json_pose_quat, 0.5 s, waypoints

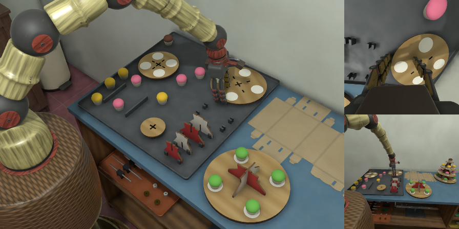R 725 -202 834, 17 -5 -99, 92 36 14, 71. Base. Camera -144 -846 1899, 45 50 -74, 68 -73 -7
{"arm": {"position": [0.725, -0.202, 0.834], "rotation": [0.081, 0.563, 0.822, 0.028], "gripper": 0.071}, "base": [0.000, 0.000, 0.000]}

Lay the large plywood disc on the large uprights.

{"arm": {"position": [0.727, -0.198, 0.846], "rotation": [0.142, 0.563, 0.814, -0.006], "gripper": 0.070}}
